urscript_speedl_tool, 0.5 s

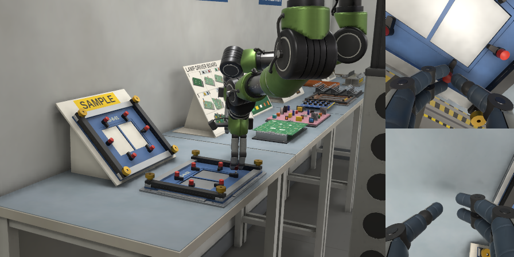R 136 372 1673, 0 100 0, -12 0 -99, 17, tips 0 -18 146, 12 16 147, -12 17 147. L 135 422 1432, 0 100 0, -6 0 100, 2, tips 0 10 145, 12 -9 147, -12 -9 147. Base. Camera 468, 1 22 98, 100 -3 0

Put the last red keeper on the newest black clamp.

speedl(in_tool([0.000, 0.000, 0.000, 0.00, 0.00, 0.00]), a=5) # right
rq_move(220) # right
set_thumb([0.000, 0.000, 0.000]) # right
set_index([0.000, 0.000, 0.000]) # right
set_middle([0.000, 0.000, 0.000]) # right
speedl(in_tool([-0.001, -0.001, 0.018, 0.00, 0.00, 0.00]), a=5) # left
rq_move(255) # left
set_thumb([0.000, 0.000, 0.000]) # left
set_index([0.000, 0.000, 0.000]) # left
set_middle([0.000, 0.000, 0.000]) # left
set_base([0.000, 0.000, 0.000])
